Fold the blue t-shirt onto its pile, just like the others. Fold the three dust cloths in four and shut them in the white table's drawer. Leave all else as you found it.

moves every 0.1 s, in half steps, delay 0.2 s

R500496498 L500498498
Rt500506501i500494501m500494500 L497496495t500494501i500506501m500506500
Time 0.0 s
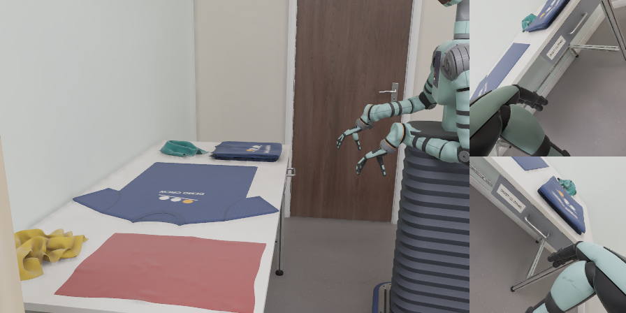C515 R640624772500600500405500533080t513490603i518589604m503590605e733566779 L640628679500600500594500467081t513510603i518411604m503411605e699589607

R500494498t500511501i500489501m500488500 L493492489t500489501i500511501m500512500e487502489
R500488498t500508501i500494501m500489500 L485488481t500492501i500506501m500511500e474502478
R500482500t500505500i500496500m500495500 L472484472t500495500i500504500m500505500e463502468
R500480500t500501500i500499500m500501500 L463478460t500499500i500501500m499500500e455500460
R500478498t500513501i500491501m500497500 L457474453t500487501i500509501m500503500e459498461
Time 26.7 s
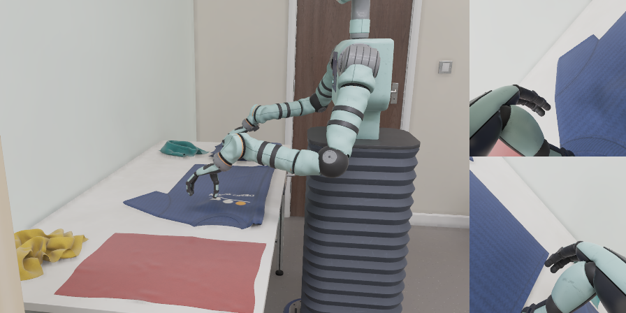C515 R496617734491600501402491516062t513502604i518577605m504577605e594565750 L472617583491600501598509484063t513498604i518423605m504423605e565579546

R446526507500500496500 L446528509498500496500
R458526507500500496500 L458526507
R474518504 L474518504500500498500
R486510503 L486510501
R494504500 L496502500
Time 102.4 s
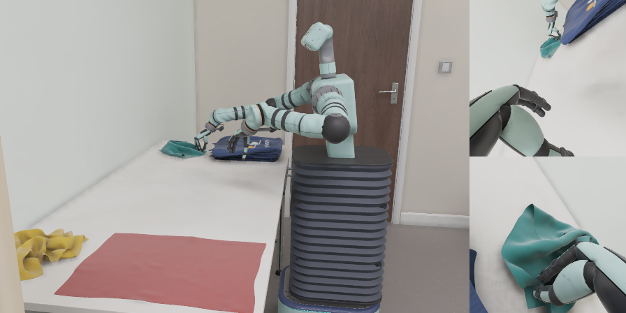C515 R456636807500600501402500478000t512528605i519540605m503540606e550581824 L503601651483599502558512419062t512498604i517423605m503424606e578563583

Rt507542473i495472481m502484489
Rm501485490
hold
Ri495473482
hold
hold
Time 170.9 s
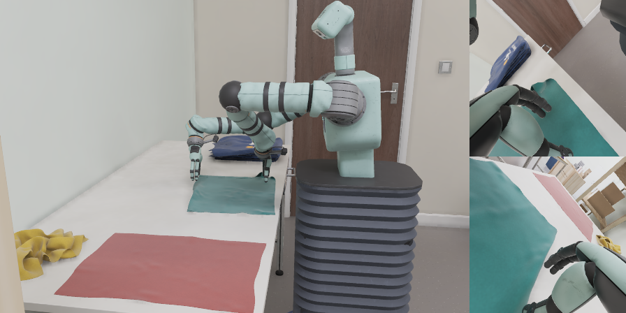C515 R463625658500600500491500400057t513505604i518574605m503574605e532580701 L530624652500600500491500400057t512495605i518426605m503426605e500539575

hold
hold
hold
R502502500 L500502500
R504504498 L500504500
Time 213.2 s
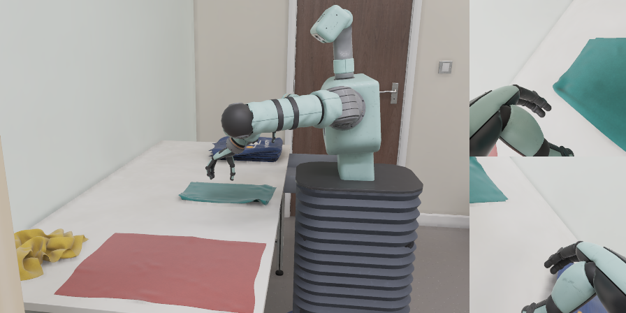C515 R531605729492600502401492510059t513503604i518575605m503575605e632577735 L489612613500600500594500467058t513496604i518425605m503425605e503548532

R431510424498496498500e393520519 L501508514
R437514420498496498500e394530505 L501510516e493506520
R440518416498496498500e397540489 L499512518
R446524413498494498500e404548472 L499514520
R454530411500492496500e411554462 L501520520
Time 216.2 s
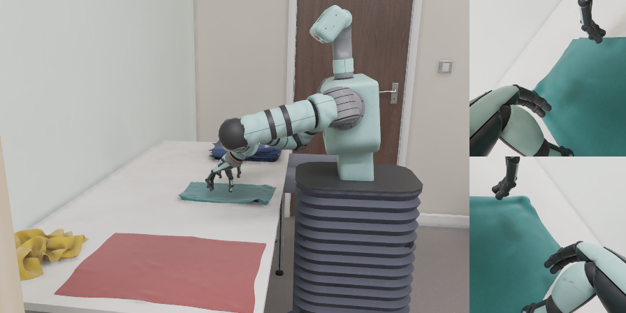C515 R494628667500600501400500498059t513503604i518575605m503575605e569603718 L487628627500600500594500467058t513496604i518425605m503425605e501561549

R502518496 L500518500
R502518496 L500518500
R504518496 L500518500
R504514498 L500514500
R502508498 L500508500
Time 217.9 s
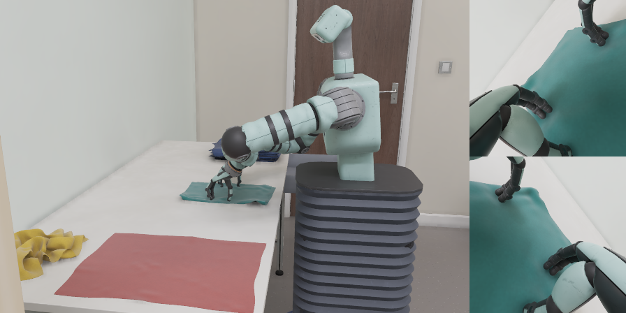C515 R495636666500600501400500498052t512506604i517571605m503571605e572606717 L487636628500600500594500467050t513492604i518429605m503429605e502567550

Rt500505500i500495500m500495500 Li500505500m500505500
Rt500505500i500495500m500495500 Lt500496500i500505500m500505500
Rt500505500i500495500m500496500 Lt500496500i500505500m500504500
Rt500505500i500495500m500496500 Lt500496500i500505500m500504500
Ri500495500m500496500 Lt500496500i500505500m500504500
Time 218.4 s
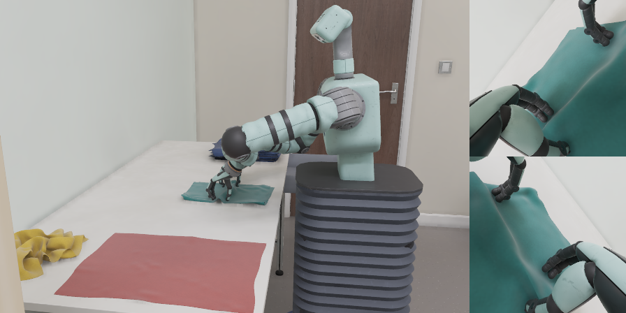C515 R495636666500600500400500498040t512511604i517565605m503564605e572606717 L487636628500600500594500467039t513487604i518436605m503436605e502567550

Rt500505500i500495500m500496500 Lt500496500i500505500m500504500
Ri500495500m500496500 Lt500496500i500505500m500504500
Rt501505500i500495500m500496500 Lt500496500i500505500m500504500
Rt501505500i500494500m500496500 Lt500495500i500505500m500504500
Rt500505500i500494500m500496500 Lt500495500i499506500m500504500
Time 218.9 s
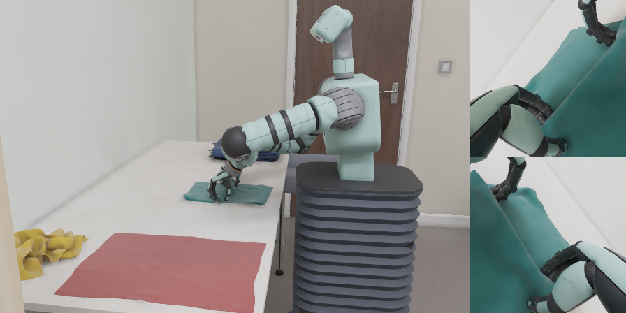C515 R495636666500600500400500498030t512516604i518559605m503559605e572606717 L487636628500600500594500467028t513482605i518442605m503442605e502567550

Rt500505500i500494500m500496500 Lt500495500i499506500m500504500
Rt500505500i500494500m500496500 Lt500495500i499506500m500504501
Rt500505500i500493499m500496500 Lt500495500i500507500m500504501
Rt500505500i500492499m500495500 Lt500495500i500507499m500505500
Rt500506500i499492499m500495500 Lt500495500i500508499m500506499
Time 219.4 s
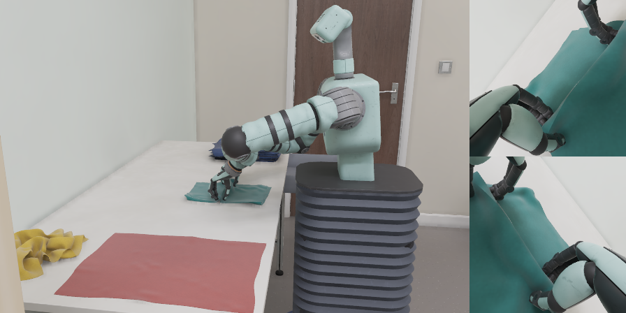C515 R495636666499600500400499498018t513522605i518553606m503552605e572606717 L487636628500600500594500467015t513476605i518448606m503448606e502567550

Rt500506500m500495500 Lt500495500i500507500m500506500
Rt500506499i499494499m500495500 Lt500494500i500506499m500505500
Rt500507499i500495499m500495500 Lt500493500i500506499m500505500
Ri500495500m500495500 Lt500497499i499506498m500506499
Rt501506500i500496499m500495500 Lm500506500
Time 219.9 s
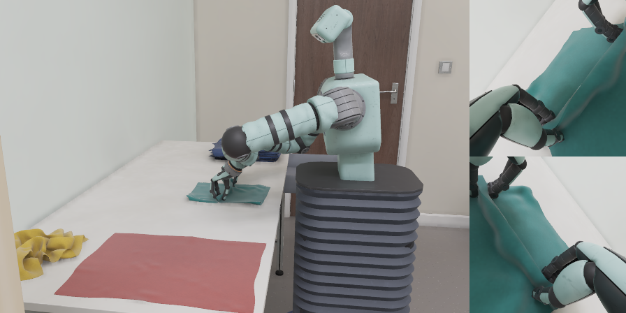C515 R495636666500600500400500498004t512528605i517544605m503545605e572606717 L487636628500600500594500467004t513472606i518456606m503456606e502567550

Rt501501500i500496499m500495500 Lt502479493i498510496m501506497
Rt501504499i500499500m500499499 Lt504464483i498519490m501510493
Rt502520492i498489495m501494496 Lt506454472i497526484m501513490
Rt504534483i497479489m501489493
Rt507542474i498472483m501485491
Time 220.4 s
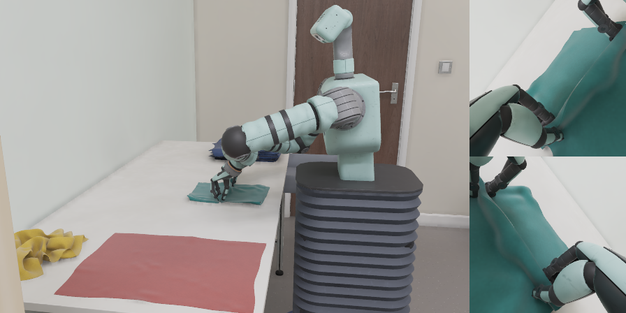C515 R495636666500600501400500498001t512529605i518542606m503542606e572606717 L487636628500600500594500467000t513471605i517459605m504458606e502567550

Lt506456472i497526483
L502504498
Ri497473483
Rm501484491
hold
Rm501484490
hold
R500500500t507542473 L502502498
R500496500m501484490 L502498498
R502490500 L502490498e496490500
R502480500 L502480498e496484500
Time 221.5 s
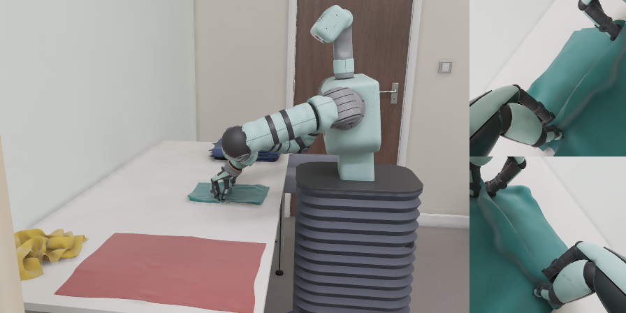C515 R495636666500600501400500498000t512530605i518541605m504542606e572606717 L487636628500600500594500467000t513470605i518459605m504459605e502567550

R502468500 L502470498e496480498
R502460500 L502462498m501513492
R504456500 L502456498
R502452500 L502452500
R500450500 L502450498
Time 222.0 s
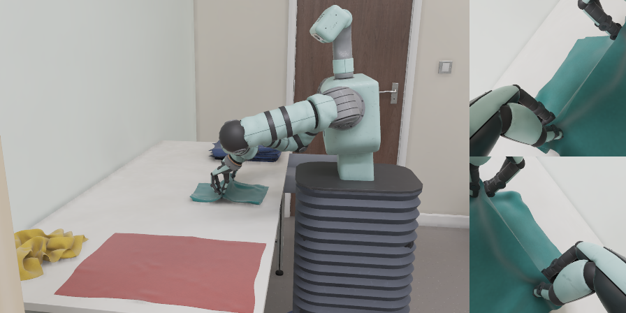C515 R495629666500600500400500498000t512530605i518541605m504542606e570605717 L487629628500600500594500467000t514469605i518458605m504460605e501562549

R500450500 L502448498
R500450498 L502450498
R502448500 L504450498
R502448500 L504448498
R500450500 L504450498
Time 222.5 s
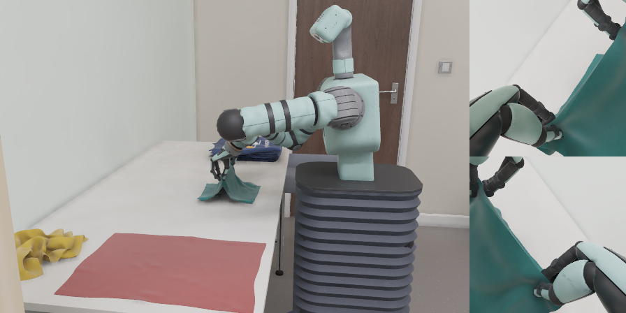C515 R495616666500600500400500498000t512530605i518541605m504542606e565602717 L487616628500600500594500467000t514469605i518458605m503460605e499554548

R500450500 L502448500e496460500
R500448500 L502450498
R500448500 L502450498
R502450500 L504448498
R502452500 L504452498
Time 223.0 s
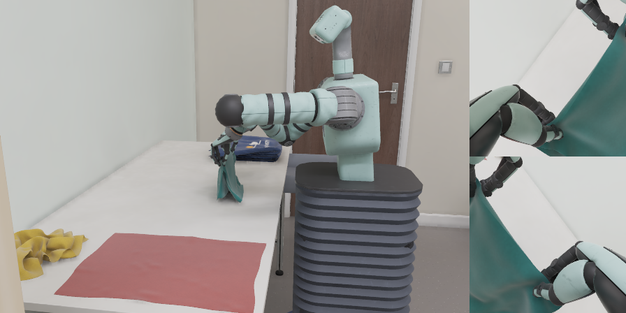C515 R494602666500600500400500498000t512530605i518541605m504542606e557597718 L487602627500600500594500467000t514469605i518458605m503460605e499544547

R502456500 L502456498
R502464500 L502462498
R500470500 L502470498
R500478500 L502480498
R502486500 L502486498
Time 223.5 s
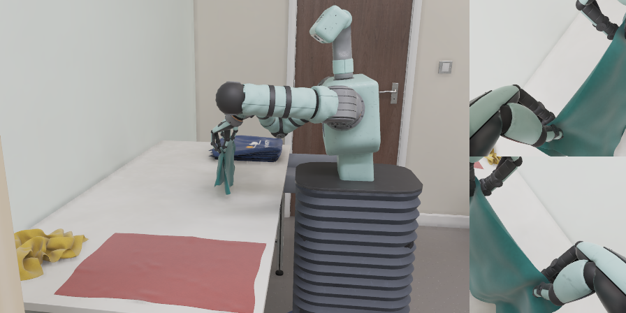C515 R494592667500600501400500498000t512530605i518541605m504542606e550589720 L488591627500600500594500467000t514469605i518458605m503460605e499535546

R502492500
L502496498
hold
hold
hold
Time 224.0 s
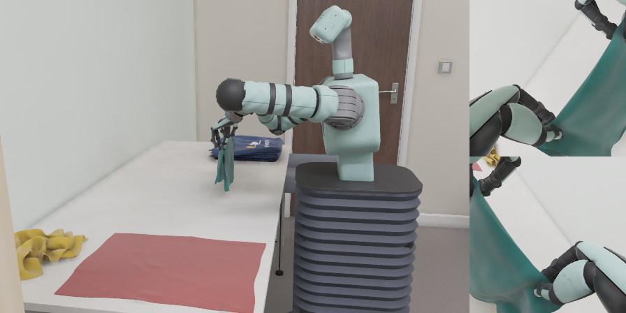C515 R494588667500600500400500498000t512530605i518541605m504542606e548585721 L488588628500600500594500467000t514469605i518458605m503460605e499533546

hold
hold
hold
hold
hold
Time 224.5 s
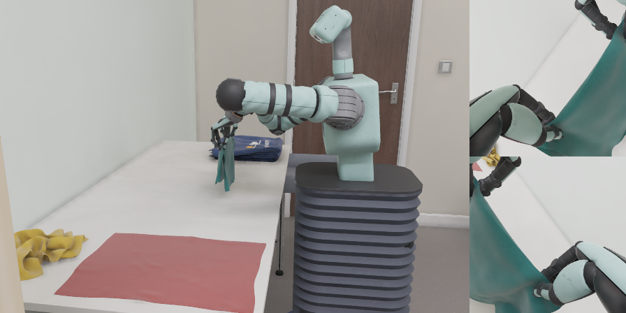C515 R494588667500600500400500498000t512530605i518541605m504542606e548585721 L488588628500600500594500467000t514469605i518458605m503460605e499533546

hold
hold
hold
hold
B500500499
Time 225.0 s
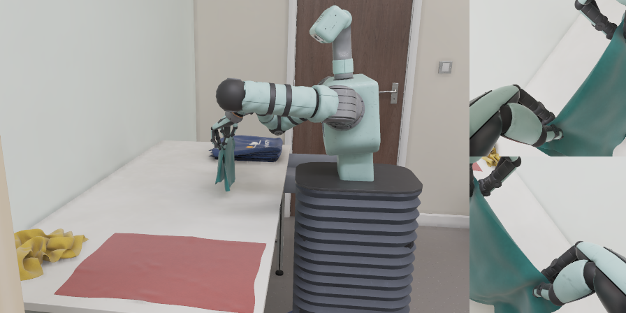C515 R494588667500600500400500498000t512530605i518541605m504542606e548585721 L488588628500600500594500467000t514469605i518458605m503460605e499533546

B500500494
B500500487
B499499480
B499498474
R504498502 B499498468
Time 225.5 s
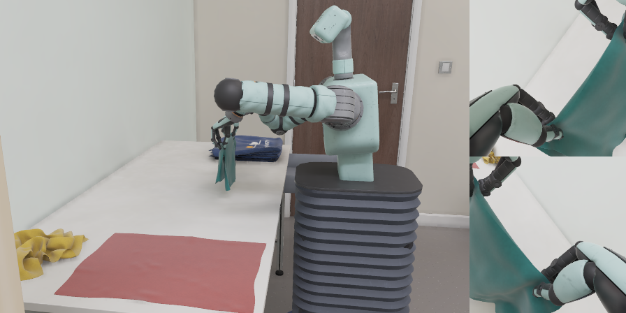C515 R496588669500600501400500501000t512530605i518541605m504542606e550585722 L488588630500600500593500464000t514469605i518458605m503460605e498533548

B499498461
B499498455
B499498450
B498497444
B498497439
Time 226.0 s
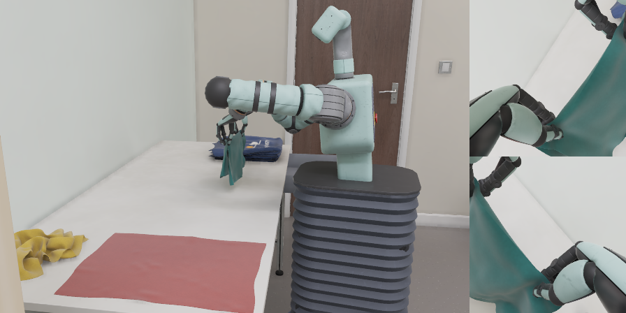C515 R506588685500600501401500515000t512530605i518541605m504542606e565585729 L492588648500600500587500451000t514469605i518458605m503460605e491533563

B498497435
B498496431
B498496428
B498496425
B498496422
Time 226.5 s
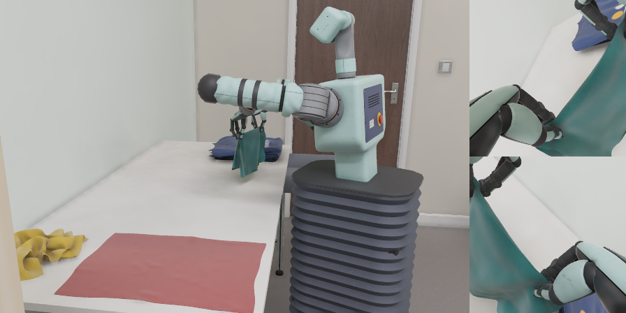C515 R528588707500600501408500539000t512530605i518541605m504542606e595585735 L506588674500600500572500431000t514469605i518458605m503460605e483533592

B498496420
B497496419
B497496418
B498496417
B498496418
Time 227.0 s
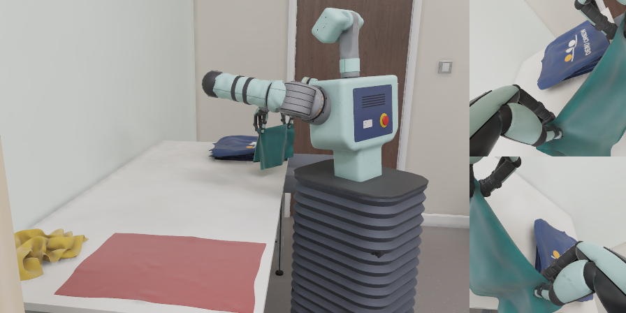C515 R561588726500600500424500565000t512530605i518541605m504543606e633585732 L530589702500600500548500412000t514469605i518458605m503460604e484533629

B497496419
B497496420
B498496422
B498496425
B498497427
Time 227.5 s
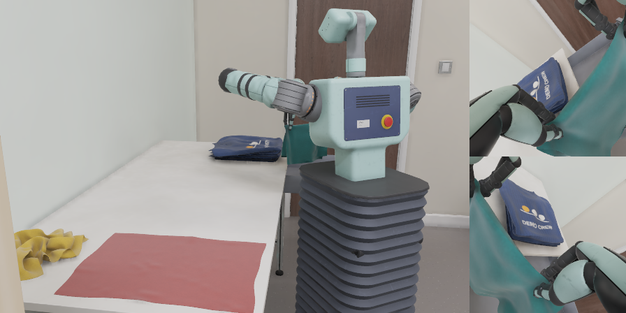C515 R600588734500600500449500586000t511530605i518541605m504543606e670585717 L563588721500600500518500402000t514469605i518458605m503460604e496533667

B498497431
B498497435
B498497439
B499497444
B499497450
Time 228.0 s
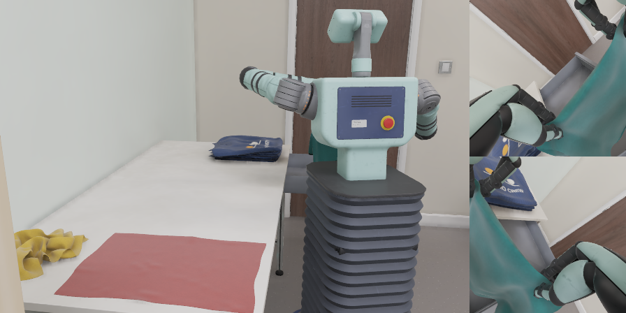C515 R633588731500600500473500596000t511530605i518541605m504543606e697585695 L594588728500600500491500400000t514469605i518458605m503460604e516533694

B499497455
B499498461
B499499467
B499499473
B499499480
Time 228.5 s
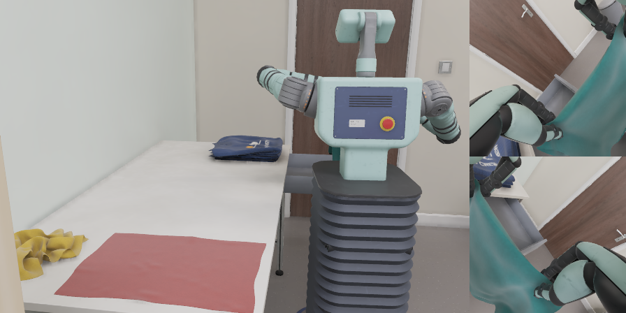C515 R655588725500600500491500600000t511530605i518541605m504543606e712585676 L615588728500600500474500404000t513469605i518458605m503460604e533533710

B499499487
B500499493
B504501498
B514504500
B528507501
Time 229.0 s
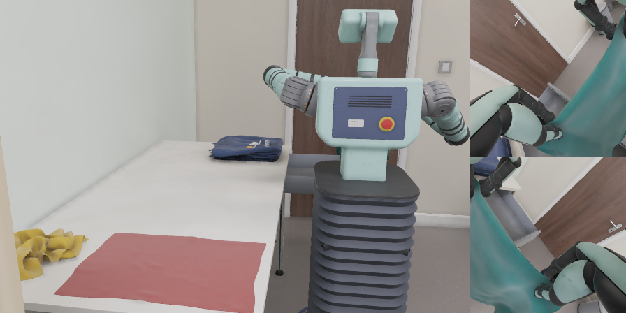C515 R661588721500600500497500600000t510530605i518541605m504543606e716585669 L622588727500600500468500405000t513469605i518458605m503460604e541533715

B539511501
B547513500
B552514500
B553514500
B549513500
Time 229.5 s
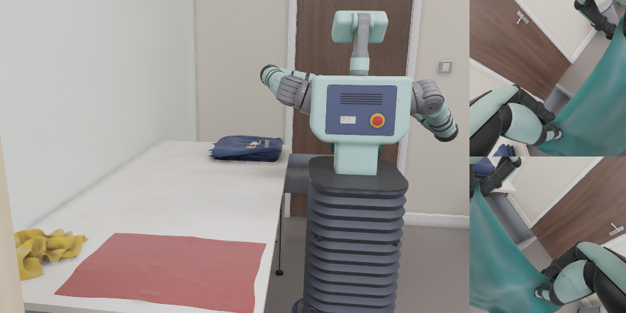C515 R658588742500600500497500600000t510530605i518541605m504543606e714586686 L619589748500600500468500405000t513469605i518458605m503460604e538534732

Rm501482489 B541511500
B530508500
B517505500
hold
hold
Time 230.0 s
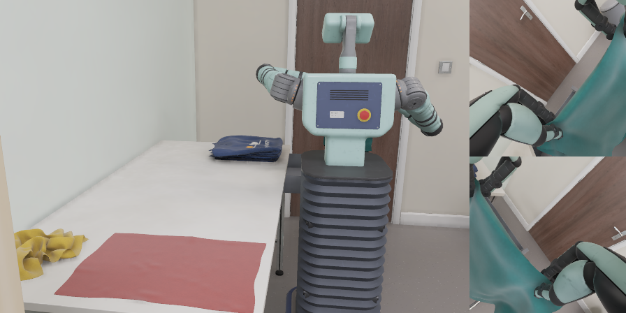C515 R655589766501600500497500600000t510530605i518541605m504543607e711585711 L616589771500600500468500405000t513469605i518458605m503460604e535533756

hold
hold
hold
hold
hold
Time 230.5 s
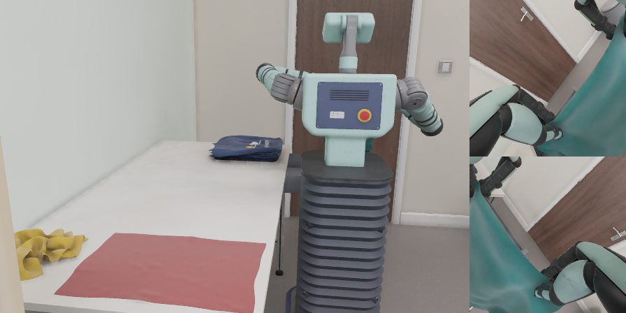C515 R655588764500600501497499600000t510530605i518541605m504543607e711585712 L616588770500600500468500405000t513469605i518458605m503460604e535533758

hold
R500496494 L500496494
hold
L498498500
hold
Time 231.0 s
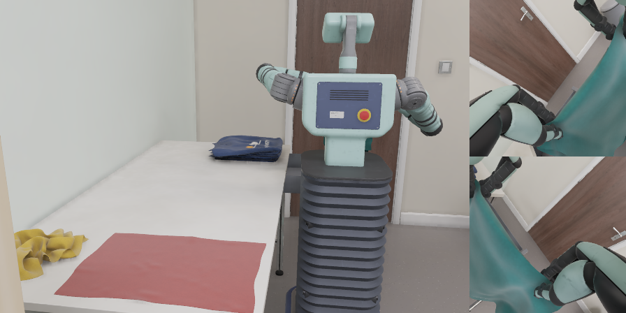C515 R655588765500600500497500600000t510530605i518541605m504543607e711585712 L616588770500600500468500405000t513469605i518458605m503460604e535533758

hold
hold
hold
hold
hold
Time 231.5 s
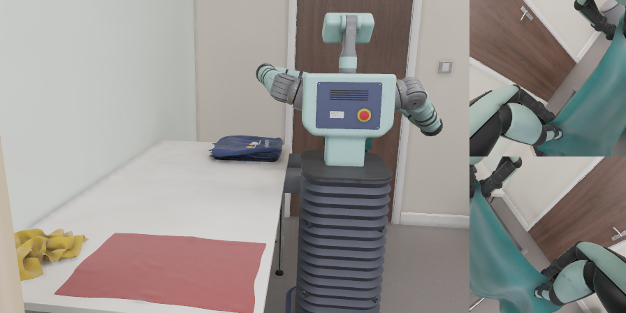C515 R655588765500600500497500600000t510530605i518541605m504543607e711585712 L616588771500600500468500405000t513469605i518458605m503460604e535533758

hold
hold
hold
hold
hold
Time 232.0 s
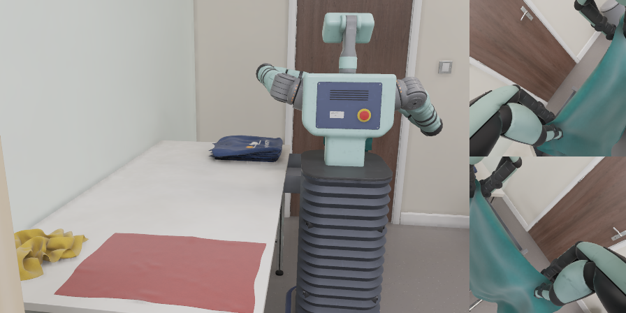C515 R655588765500600500497500600000t510530605i518541605m504543607e711585712 L616588771500600500468500405000t513469605i518458605m503460604e535533758

hold
hold
hold
hold
hold
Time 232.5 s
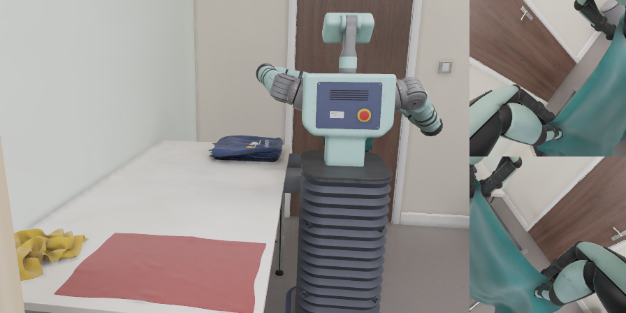C515 R655588765500600500497500600000t510530605i518541605m504543607e711585712 L616588771500600500468500405000t513469605i518458605m503460604e535533758

hold
hold
hold
hold
hold
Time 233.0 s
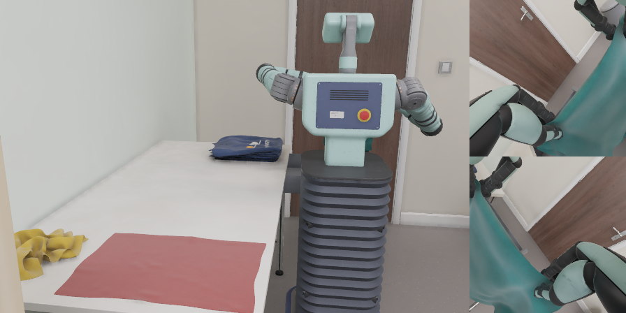C515 R655588765500600500497500600000t510530605i518541605m504543607e711585712 L616588771500600500468500405000t513469605i518458605m503460604e535533758

hold
hold
hold
hold
hold
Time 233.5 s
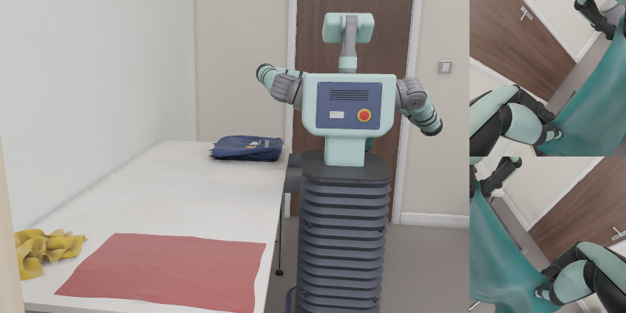C515 R655588765500600500497500600000t510530605i518541605m504543607e711585712 L616588771500600500468500405000t513469605i518458605m503460604e535533758

hold
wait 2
R498498502 L496498500
R494500504 L494500504
R490502508502500500500 L491502510502498500500
R487504515504498500500 L485504517
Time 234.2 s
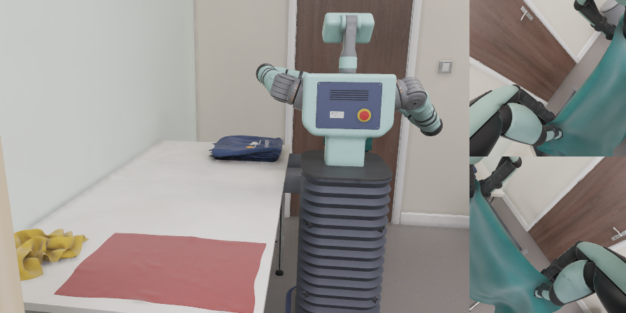C515 R655588765500600500497500600000t510530605i518541605m504543607e710585713 L616588771500600500468500405000t513469605i518458605m503460604e535533758

R483506523 L481506523504498502500
R479508529504498500500 L479508529
R476510533506498498500 L476512535506498502500
R472512537506498498500 L472512537506498502500
R472512539506498500500 L470512540506498502500
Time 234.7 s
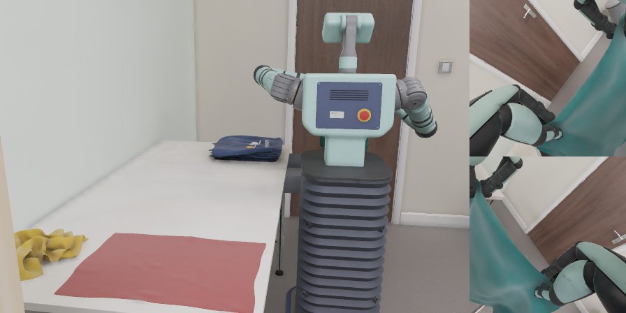C515 R651590771500600502495498600000t510530605i518540605m504543607e705588715 L613590777499600502470502405000t513469605i518458605m503460604e532535757

R472512539506496500500 L470512542508496502500
R472514539506496500500 L470512540506496502500
R472514539506498500500 L470512540506498502500
R472512539506498498500 L472514541506498502500
R472512539508498498500 L472514541506496502500
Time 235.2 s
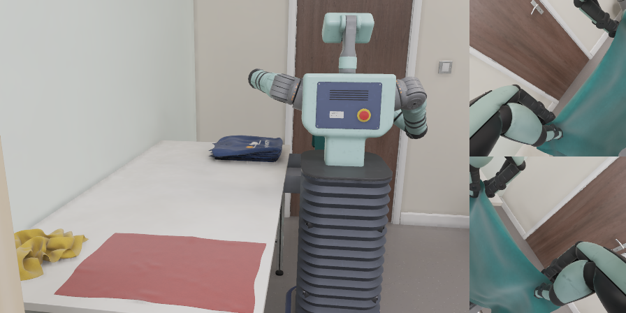C515 R644594782501600507493494600000t510530605i518540605m504543607e697590719 L605594788497600507472506404000t513469605i518458605m503460604e526539756

R472512539508496500500 L470512542508496502500
R474512539506496500500 L470512540508498502500
R472512539506498500500 L472512539506498502500
R474514539508498500500 L472512541506496502500
R474514539508496500500 L472514541508496502500
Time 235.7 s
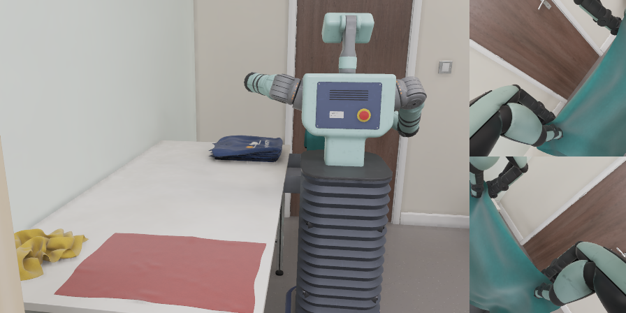C515 R636598794502599511490489599000t510530605i518540605m504543607e690588724 L597599800495599513475511404000t513469605i518458605m503460604e521543755

R476516539506496500500 L474516539508498502500
R480524535506498500500 L478524535506498502500
R485534531 L483532531504498502500
R493542524 L493540524
R501546518 L499546516e516526503
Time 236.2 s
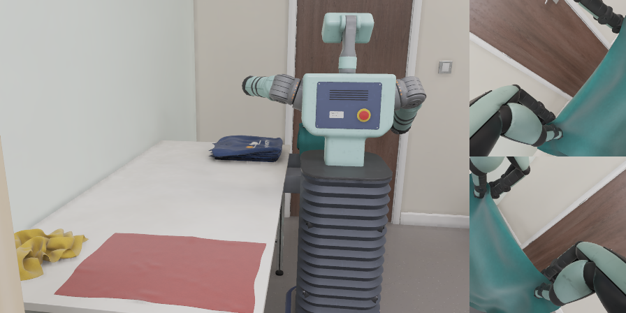C515 R629604806503599516488485598000t510530605i518540605m504543607e683586728 L590604812493598518477516404000t513469605i518458605m503460604e519547754

R505548514 L501548514e518526503
R505550512 L503548512
R504550510 L502550510
R504550508 L502550508
R502550498 L502548500
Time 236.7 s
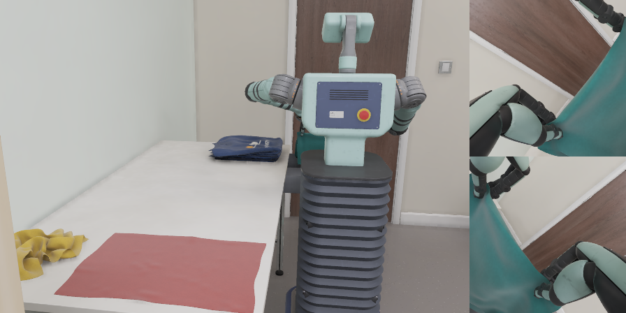C515 R628617811503599516488484598000t510530605i518540605m504543607e680588727 L589617818493598518477516404000t513469605i518458605m503460604e523555754

R499548486 L497548488
R499546474 L497542474
R496542466 L494538466
R496536460 L494536460500500500500e494520492
R494534458 L494534458498500500500
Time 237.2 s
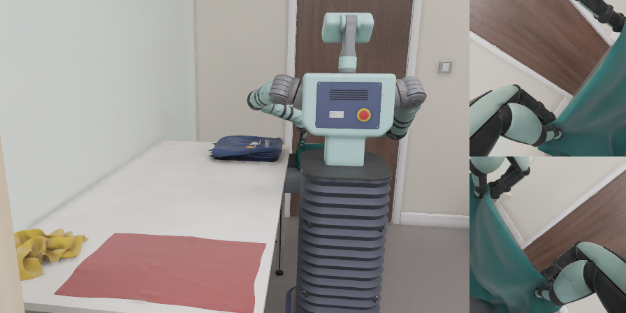C515 R628631810503599517488484598000t510530605i518540605m504543607e679593724 L589631817493598519477517404000t513469605i518458605m503460604e525563753

R494536458498498500500 L494534458
R494536458 L492534458
R496534458498500500500e507520478 L492534458498500500500
R496534458e507518480 L494532458
R494532458 L494532458i496527483
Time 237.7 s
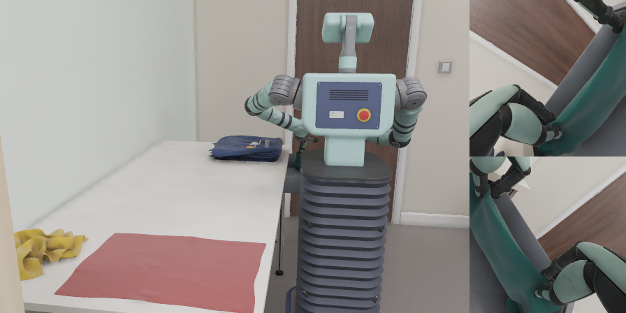C515 R626641800502599516488484598000t510530605i518540605m504544607e681600717 L587641806493598518477516404000t513469605i518458605m503460604e522570750

R494534458498500500500 L494534458498498500500
R496532458 L494534458
R496530458498500500500 L494530458498500500500e498518490
R494526462 L494524462
R494522466 L492520466
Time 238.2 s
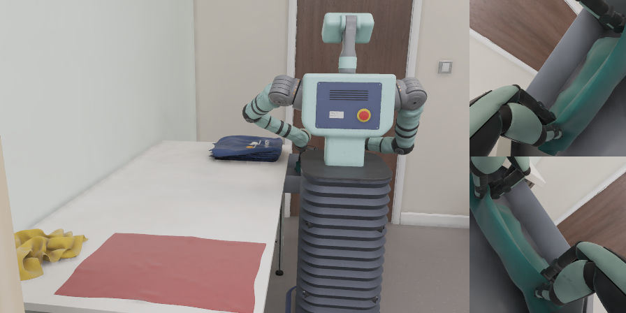C515 R624651789502599515488486598000t510530605i518540605m504544607e682606709 L585651795492598516478514403000t513469605i518458605m503460604e520577746

R497514470 L495514470
R497508476 L497508474
R499504482 L497504484
R499500488 L498502490
hold
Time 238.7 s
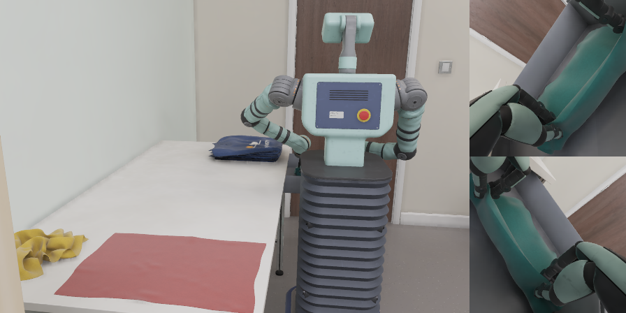C515 R623657780502599514488486598000t510530605i518540605m504544607e682610703 L584657786493598516478514403000t513469605i518458605m503460604e518581743

hold
R502498498 L500496498
hold
Rt508541475m501483489 Lt506458473
R502496496t505528487i498487493m500493495 L500496496t503472485i498514492m500502497
R502494496t503498499i500512501m499515500 L500494496t500502499i500489501m500481502
R500492494t502475500i500529501m500529499 L500492496t499525500i500474501m500472501
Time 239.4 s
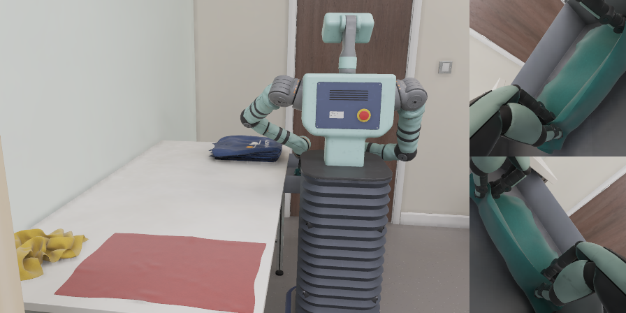C515 R623657779502599514488486598000t510530605i518540605m504544607e682611702 L584657785492598516478514403000t514469605i518458605m503460605e517581742

R500492494t502470500i500532500m501528499 L500490494t500532500i500469500m501469501
R500492494i499525499m501519499 L500490492t500526499i499475498
R500490494t500490499i499511499 L500492492t500511499i499489498m500491499
R500490494 L500492494
R500492494 L500492494
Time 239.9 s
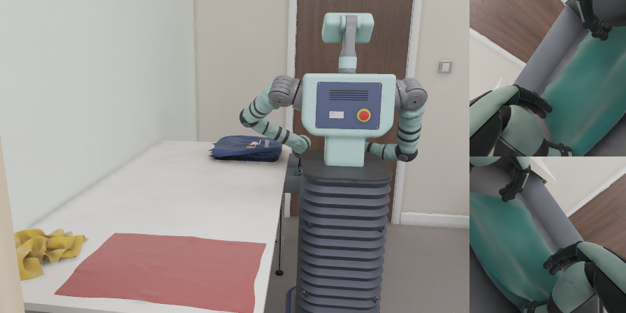C515 R622656778502599514488486598057t513504605i518574606m504574606e682611701 L583656784492598516478514403057t513495605i518426605m504426606e516581742

R500494494i500499500 L502492494i500500501
R500492492 L502492494
R500492492 L500492494
R500492494e504496504 L498492494
R500492494 L500492494
